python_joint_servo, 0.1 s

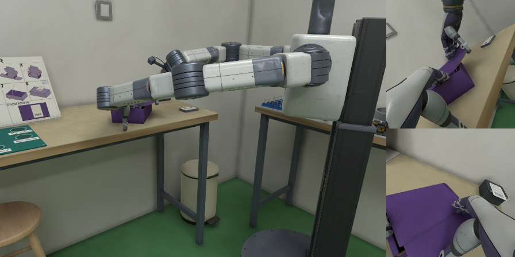R joints 91 12 -96 75 48 -81 112, 700 -26 910, 23 16 -96, 78 -62 9, 96, tips 10 -14 122, 21 106 124, 1 103 126, -14 108 121, -28 105 102. L joints 82 29 -103 42 -8 58 83, 712 141 864, 15 -49 -86, -23 83 -51, 96, tips 15 13 123, 21 -107 123, 4 -107 125, -13 -107 122, -28 -103 103. Torso joints 610. Camera 98 1114 1186, 31 -90 -31, -94 -34 3
right.servo_j([1.582, 0.210, -1.681, 1.306, 0.835, -1.418, 1.954])
right.gripper.move(0.096)
right.move_thumb(0.010, -0.014, 0.122)
right.move_index(0.021, 0.106, 0.124)
right.move_middle(0.001, 0.103, 0.126)
right.move_ring(-0.014, 0.108, 0.121)
right.move_little(-0.028, 0.105, 0.102)
left.servo_j([1.431, 0.506, -1.800, 0.728, -0.142, 1.010, 1.456])
left.gripper.move(0.096)
left.move_thumb(0.015, 0.013, 0.123)
left.move_index(0.021, -0.107, 0.123)
left.move_middle(0.004, -0.107, 0.125)
left.move_ring(-0.013, -0.107, 0.122)
left.move_little(-0.028, -0.103, 0.103)
torso.move(0.610)

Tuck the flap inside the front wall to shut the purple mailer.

right.servo_j([1.569, 0.182, -1.644, 1.209, 0.918, -1.432, 1.899])
right.gripper.move(0.087)
right.move_thumb(0.034, 0.011, 0.127)
right.move_middle(0.003, 0.106, 0.125)
right.move_ring(-0.016, 0.099, 0.123)
right.move_little(-0.028, 0.104, 0.102)
left.servo_j([1.418, 0.457, -1.837, 0.657, -0.176, 1.053, 1.467])
left.gripper.move(0.089)
left.move_index(0.023, -0.107, 0.123)
left.move_middle(0.008, -0.080, 0.127)
left.move_little(-0.028, -0.104, 0.102)
torso.move(0.609)
